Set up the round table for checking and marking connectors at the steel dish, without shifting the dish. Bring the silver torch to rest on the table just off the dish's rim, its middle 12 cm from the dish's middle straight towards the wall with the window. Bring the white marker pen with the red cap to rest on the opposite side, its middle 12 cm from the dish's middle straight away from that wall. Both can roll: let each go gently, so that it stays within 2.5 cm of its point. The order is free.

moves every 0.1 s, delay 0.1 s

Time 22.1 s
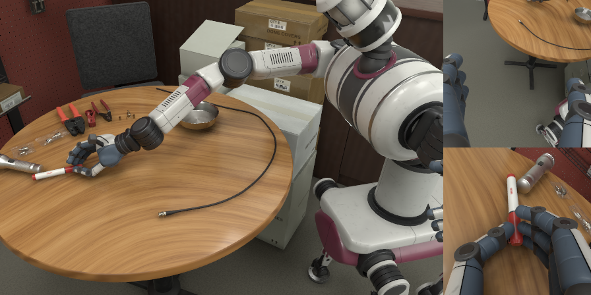C536 R399674468410544495471449581003t500488645i523507646m500508647r477511648e510618515 L592607366421552533537498593126t500576645i523426647m500426647r477426647e695628369

R499500511
R499501510500499500500
R498501509500499500500
R498501508500499500500
R498501509
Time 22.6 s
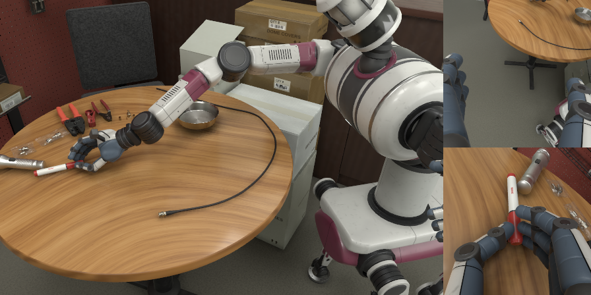C536 R398673473411544493468450580003t500487645i523507646m500508647r477511648e509616520 L592607366421552533537498593126t500576645i523426647m500426647r477426647e695628369

hold
hold
R499501500
hold
hold
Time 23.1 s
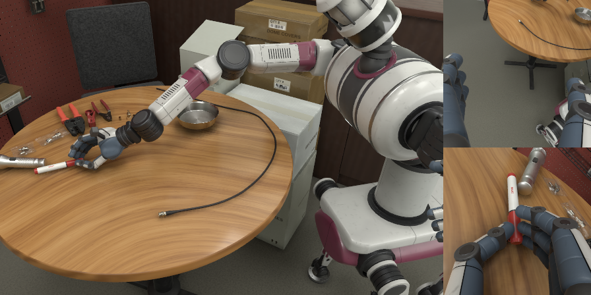C536 R397673475411544493468450580003t500487645i523507646m500508647r477511648e509616521 L592607366421552533537498593126t500576645i523426647m500426647r477426647e695628369

hold
hold
hold
R500501505500499500500
R500501509500498500500
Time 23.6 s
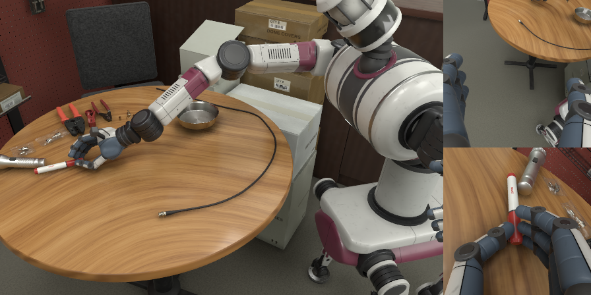C536 R397673475411544493468450580003t500487645i523507646m500508647r477511648e509616521 L592607366421552533537498593126t500576645i523426647m500426647r477426647e695628369

R499501512500498500500
R498501512500498500500
R498501512
R498501513500498500500
R498501511
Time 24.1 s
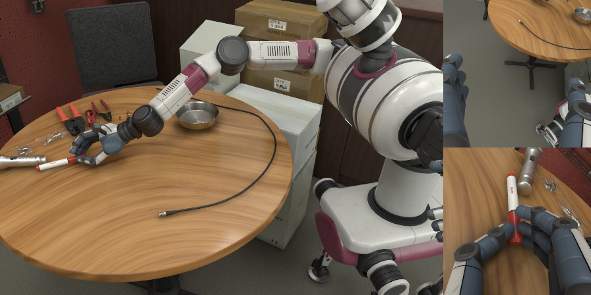C536 R397673481411544490466450579003t500487645i523507646m500508647r477511648e509615527 L592607366421552533537498593126t500576645i523426647m500426647r477426647e695628369

R497501511500498500500
R497501511500498500500
R496501512500498500500
R496501512500498500500
R496501511500498500500
